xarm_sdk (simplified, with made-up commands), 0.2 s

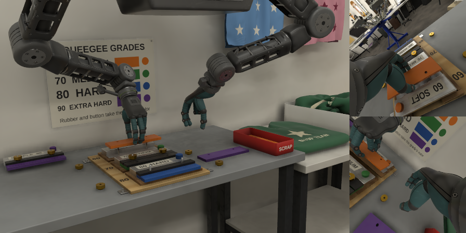R 203 -187 946, 0 0 -100, 99 10 0, 54, tips 15 12 125, 24 82 126, 7 82 126, -10 40 66. L 271 17 918, 0 0 -100, 100 -8 0, 45, tips 15 -17 124, 24 -77 125, 6 -77 125, -10 -43 56. Base. Camera -773 578 1236, 80 -56 -21, -58 -82 -3
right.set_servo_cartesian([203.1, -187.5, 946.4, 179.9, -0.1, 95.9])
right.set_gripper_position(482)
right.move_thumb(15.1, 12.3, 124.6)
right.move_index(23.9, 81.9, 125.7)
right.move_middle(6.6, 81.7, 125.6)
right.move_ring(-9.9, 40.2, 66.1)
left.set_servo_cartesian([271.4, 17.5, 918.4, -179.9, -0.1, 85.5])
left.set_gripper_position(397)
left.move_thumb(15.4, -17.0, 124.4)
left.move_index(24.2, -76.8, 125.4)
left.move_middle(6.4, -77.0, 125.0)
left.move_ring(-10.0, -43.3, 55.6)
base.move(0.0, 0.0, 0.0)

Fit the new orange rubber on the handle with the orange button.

right.set_servo_cartesian([203.0, -187.6, 946.4, 179.9, -0.1, 95.8])
right.set_gripper_position(483)
right.move_thumb(15.8, 11.9, 124.6)
right.move_index(23.9, 82.3, 125.7)
right.move_middle(6.5, 82.2, 125.7)
right.move_ring(-9.9, 40.2, 65.4)
left.set_servo_cartesian([272.3, 17.4, 917.2, -179.4, -0.1, 85.4])
left.set_gripper_position(268)
left.move_thumb(16.0, -36.1, 120.3)
left.move_index(22.5, -67.5, 123.6)
left.move_middle(6.0, -67.6, 122.8)
left.move_ring(-10.0, -42.9, 55.9)
